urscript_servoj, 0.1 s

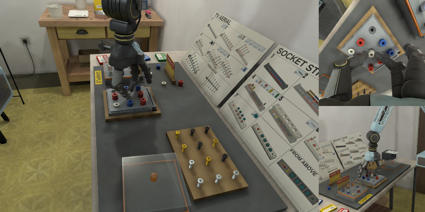R joints -33 31 11 124 -13 23 5, 460 369 86, 3 4 -100, 64 76 5, 15, tips 0 -21 175, 30 95 176, 0 17 178, -30 95 176. Torso joints 566. Camera 434 -233 483, 19 77 -61, 98 -18 7
servoj([-0.5801, 0.5489, 0.1884, 2.1593, -0.2285, 0.3992, 0.0788])
rq_move(230)
set_thumb([0.000, -0.021, 0.175])
set_index([0.030, 0.095, 0.176])
set_middle([0.000, 0.017, 0.178])
set_ring([-0.030, 0.095, 0.176])
set_torso([0.566])

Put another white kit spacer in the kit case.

servoj([-0.5833, 0.5591, 0.1843, 2.1569, -0.2314, 0.3914, 0.0808])
rq_move(254)
set_thumb([0.000, -0.016, 0.174])
set_middle([0.000, 0.009, 0.175])
set_ring([-0.030, 0.095, 0.177])
